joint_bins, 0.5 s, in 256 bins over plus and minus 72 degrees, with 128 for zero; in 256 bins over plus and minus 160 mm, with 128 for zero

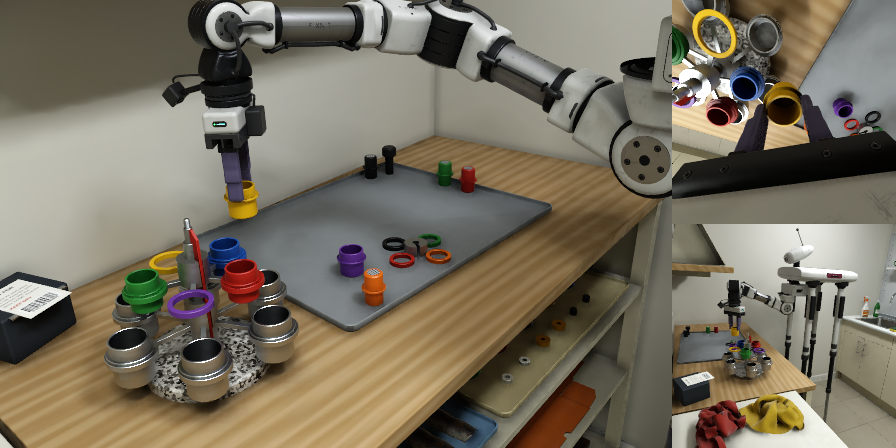R joints 7 110 -87 80 -70 96 38, 703 329 220, -1 0 -100, 60 -80 -1, 40. Torso joints 669. Base. Camera 9 853 541, 63 -65 -41, -73 -68 -5

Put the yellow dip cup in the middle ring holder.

96 125 120 87 124 134 118 68 128 128 128 128
